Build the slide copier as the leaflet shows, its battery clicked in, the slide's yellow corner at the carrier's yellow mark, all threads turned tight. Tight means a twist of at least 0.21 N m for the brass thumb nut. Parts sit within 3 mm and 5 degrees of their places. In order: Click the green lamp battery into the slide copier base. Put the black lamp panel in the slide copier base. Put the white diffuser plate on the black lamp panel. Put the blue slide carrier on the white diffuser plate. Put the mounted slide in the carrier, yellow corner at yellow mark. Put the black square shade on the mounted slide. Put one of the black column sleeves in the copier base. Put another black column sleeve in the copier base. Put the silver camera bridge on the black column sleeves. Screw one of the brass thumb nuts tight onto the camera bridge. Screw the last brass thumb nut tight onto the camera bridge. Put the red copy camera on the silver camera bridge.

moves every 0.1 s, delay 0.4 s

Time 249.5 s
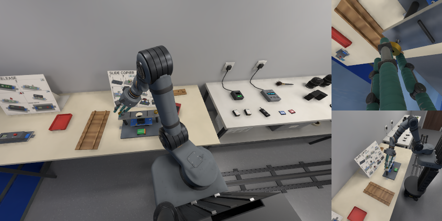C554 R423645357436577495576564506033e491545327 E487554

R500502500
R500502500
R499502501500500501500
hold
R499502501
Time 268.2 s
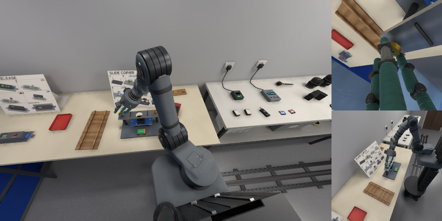C554 R423647357435576497576565504040e490545327 E487554

hold
R504492498500500500503
R507485496501498499500
R507482497507490497500
R504485499514482495500
R501492501520473493500
R499499500524467492500
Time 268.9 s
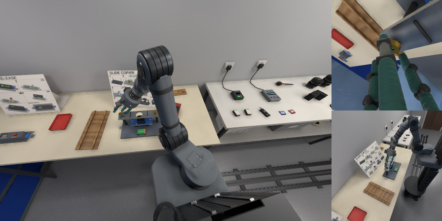C554 R424644356436576497576564505047e493543324 E487554

R498502500524464492500
R498503500523463492500
R499503501521462491500
R499503501520462491500
R499503500518461491500
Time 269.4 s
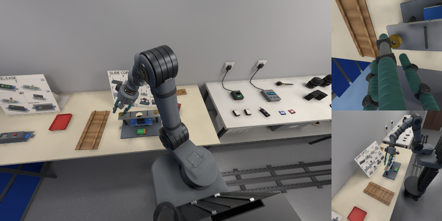C554 R425640356448585497564541565047e493542320 E487554

R499503500517460491500
R499504500515460491500
R499503500514460491500
R499503501512459491500
R499503500510458491500
